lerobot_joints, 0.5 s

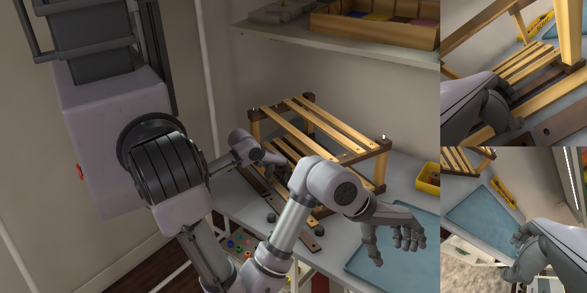R joints 7 9 139 -3 -105 -18, 420 -342 275, 7 -36 -93, 98 18 0, 52, tips 15 13 125, 24 80 126, 5 80 126, -14 80 122, -35 81 110. L joints 0 -6 100 -1 -61 1, 493 224 41, 5 -9 -100, -100 -2 -5, 35, tips 15 -22 124, 23 -72 125, 5 -72 125, -13 -72 122, -34 -73 110. Torso joints 689. Base. Camera -58 -761 924, 28 79 -54, 91 -40 -11
{"right_j1.pos": 6.6, "right_j2.pos": 8.6, "right_j3.pos": 138.5, "right_j4.pos": -3.4, "right_j5.pos": -104.6, "right_j6.pos": -17.9, "right_grip.pos": 54, "right_thumb_x.pos": 15.3, "right_thumb_y.pos": 13.2, "right_thumb_z.pos": 124.6, "right_index_x.pos": 23.5, "right_index_y.pos": 80.3, "right_index_z.pos": 125.6, "right_middle_x.pos": 5.0, "right_middle_y.pos": 80.3, "right_middle_z.pos": 125.7, "right_ring_x.pos": -13.7, "right_ring_y.pos": 80.2, "right_ring_z.pos": 121.8, "right_little_x.pos": -35.2, "right_little_y.pos": 80.9, "right_little_z.pos": 109.6, "left_j1.pos": 0.0, "left_j2.pos": -5.6, "left_j3.pos": 100.2, "left_j4.pos": -1.2, "left_j5.pos": -60.5, "left_j6.pos": 0.9, "left_grip.pos": 36, "left_thumb_x.pos": 15.3, "left_thumb_y.pos": -22.3, "left_thumb_z.pos": 124.1, "left_index_x.pos": 22.7, "left_index_y.pos": -71.8, "left_index_z.pos": 125.5, "left_middle_x.pos": 5.0, "left_middle_y.pos": -72.3, "left_middle_z.pos": 124.9, "left_ring_x.pos": -13.0, "left_ring_y.pos": -72.2, "left_ring_z.pos": 121.9, "left_little_x.pos": -33.5, "left_little_y.pos": -73.1, "left_little_z.pos": 109.5, "t1.pos": 688.5, "forward.pos": 0.0, "left.pos": 0.0, "turn_left.pos": 0.0}

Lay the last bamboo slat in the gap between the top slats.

{"right_j1.pos": 6.6, "right_j2.pos": 8.6, "right_j3.pos": 138.5, "right_j4.pos": -3.4, "right_j5.pos": -104.6, "right_j6.pos": -17.9, "right_grip.pos": 55, "right_thumb_x.pos": 15.4, "right_thumb_y.pos": 13.2, "right_thumb_z.pos": 124.6, "right_index_x.pos": 24.0, "right_index_y.pos": 80.8, "right_index_z.pos": 125.6, "right_middle_x.pos": 5.0, "right_middle_y.pos": 80.4, "right_middle_z.pos": 125.7, "right_ring_x.pos": -14.0, "right_ring_y.pos": 80.4, "right_ring_z.pos": 121.8, "right_little_x.pos": -34.9, "right_little_y.pos": 81.1, "right_little_z.pos": 109.5, "left_j1.pos": -0.1, "left_j2.pos": -5.6, "left_j3.pos": 99.2, "left_j4.pos": -1.2, "left_j5.pos": -59.3, "left_j6.pos": 0.9, "left_grip.pos": 36, "left_thumb_x.pos": 15.3, "left_thumb_y.pos": -22.2, "left_thumb_z.pos": 124.1, "left_index_x.pos": 22.4, "left_index_y.pos": -71.8, "left_index_z.pos": 125.4, "left_middle_x.pos": 5.0, "left_middle_y.pos": -71.7, "left_middle_z.pos": 124.8, "left_ring_x.pos": -12.7, "left_ring_y.pos": -71.4, "left_ring_z.pos": 121.8, "left_little_x.pos": -33.7, "left_little_y.pos": -73.2, "left_little_z.pos": 109.5, "t1.pos": 688.5, "forward.pos": 0.2, "left.pos": 0.2, "turn_left.pos": 0.0}
